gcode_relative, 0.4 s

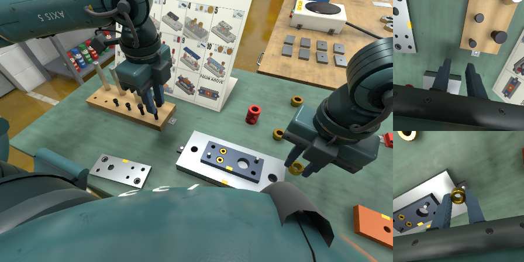R 331 -89 86, 0 -1 -100, -24 -97 1, 25. L 341 246 115, 0 1 -100, 100 -4 0, 26. Base. Head 24 52. Camera 98 31 408, 56 25 -79, 41 -91 0

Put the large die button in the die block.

T1 G91 G1 X-12.9 Y82.9 Z1.3 A0.0 B0.0 C0.0 S1.2
T2 G91 G1 X0.1 Y-0.1 Z-0.7
